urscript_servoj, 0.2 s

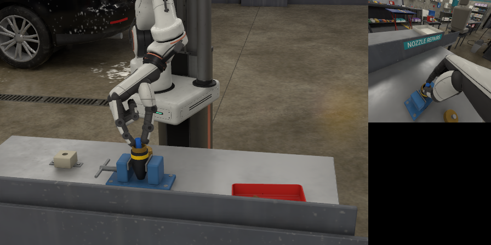R joints -42 14 113 -71 46 121, 600 329 978, 27 33 -90, 76 -65 -1, 3, tips 22 50 176, 23 84 178, 9 64 89, -15 60 80, -31 59 72. Torso joints 495. Base. Camera 1589 1075 1521, -79 -48 -38, -52 86 -2
servoj([-0.7252, 0.2393, 1.9704, -1.2314, 0.8004, 2.1146])
rq_move(249)
set_thumb([0.022, 0.050, 0.176])
set_index([0.023, 0.084, 0.178])
set_middle([0.009, 0.064, 0.089])
set_ring([-0.015, 0.060, 0.080])
set_little([-0.031, 0.059, 0.072])
set_torso([0.495])
set_base([0.000, 0.000, 0.0000])

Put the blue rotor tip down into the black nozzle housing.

servoj([-0.7258, 0.1962, 1.9792, -1.2009, 0.8162, 2.0582])
rq_move(243)
set_thumb([0.022, 0.047, 0.176])
set_index([0.023, 0.085, 0.178])
set_middle([0.009, 0.064, 0.090])
set_little([-0.030, 0.059, 0.073])
